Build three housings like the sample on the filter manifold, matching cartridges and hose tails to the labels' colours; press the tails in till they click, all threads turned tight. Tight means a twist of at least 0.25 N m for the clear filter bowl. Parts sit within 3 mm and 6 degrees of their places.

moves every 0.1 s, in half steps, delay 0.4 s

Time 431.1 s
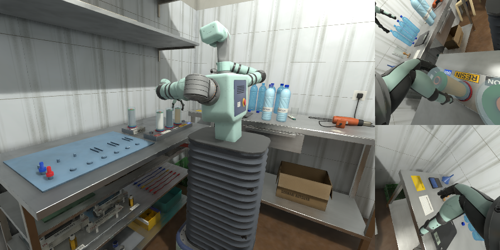C515 R561518630500600500501500600081t513490603i518589604m503590605e631493588 L483558586499600500416499446067t513501605i520421605m506421606e461522501

L503498499501404498500
L501498498500404500500
L501496498500402500500
L502496496500402500500
L502496496500402500500
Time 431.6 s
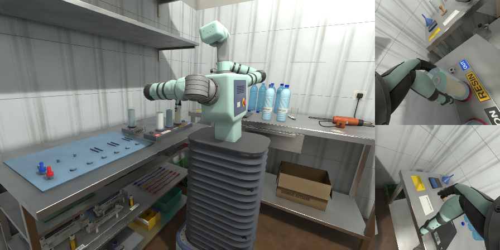C515 R561517630500600500501500600081t513490603i518589604m503590605e631494588 L483558586500600499490499400066t513500605i520421605m505421606e453516494

L501496498500402500500
L501496498500402500500
L502496496499416502500
L502494496499452502500
hold
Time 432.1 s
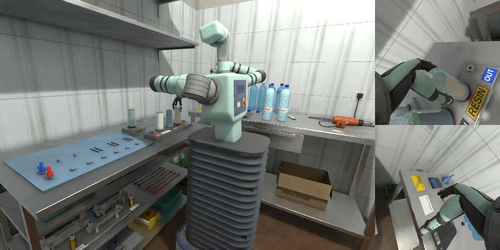C515 R561517630500600500501500600081t513490603i518589604m503590605e631493588 L483559585501600500573500432066t513500605i520421605m505421606e465506506

hold
hold
L502498496
Li500501500m500501500
Lt500495500i500507500m500506500
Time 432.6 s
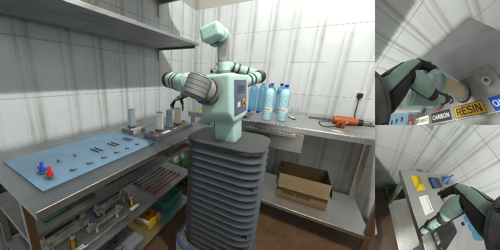C515 R561518630500600500501500600081t513490603i518589604m503590605e631493588 L483558586500600500597500474066t513500605i520421605m505421606e474503512

Lt500489500i500512500m500512500
Li500512500m500512500
Lt500490500i500507500m500511500
Lt500494500i499502500m500502499
Lt501483499i498507500m500506498
